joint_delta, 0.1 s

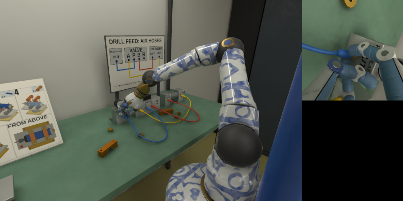R joints -120 -47 -104 113 -59 29 50, 594 39 902, 50 30 -82, 87 -18 46, 20, tips 0 28 102, 11 -6 139, -12 -6 139. Torso joints 442. Base. Camera -73 411 1277, 72 -59 -36, -64 -77 -1

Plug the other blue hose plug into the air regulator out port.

R478477496467485518501488t500500500i479505490m521505491 B500500500
